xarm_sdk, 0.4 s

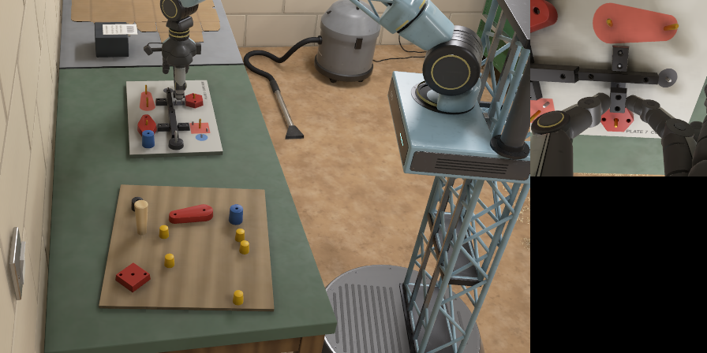R 767 -308 925, 0 0 -100, 22 -98 0, 18, tips 0 -22 176, 30 113 167, 0 19 178, -30 112 167. Base. Camera 540 1535 2031, -3 -79 -61, -100 -3 9
arm.set_servo_cartesian([766.7, -308.0, 924.6, 179.9, 0.1, 12.7])
arm.set_gripper_position(99)
arm.move_thumb(0.0, -22.5, 175.9)
arm.move_index(30.3, 112.6, 166.6)
arm.move_middle(0.0, 18.6, 178.0)
arm.move_ring(-30.3, 111.7, 167.1)
base.move(0.0, 0.0, 0.0)

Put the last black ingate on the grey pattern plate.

arm.set_servo_cartesian([766.3, -307.6, 915.1, 180.5, -0.5, 12.7])
arm.set_gripper_position(15)
arm.move_thumb(0.0, -20.2, 175.4)
arm.move_index(30.3, 112.2, 166.8)
arm.move_middle(0.0, 15.4, 176.6)
arm.move_ring(-30.3, 111.6, 167.2)
base.move(0.2, 0.0, 0.0)
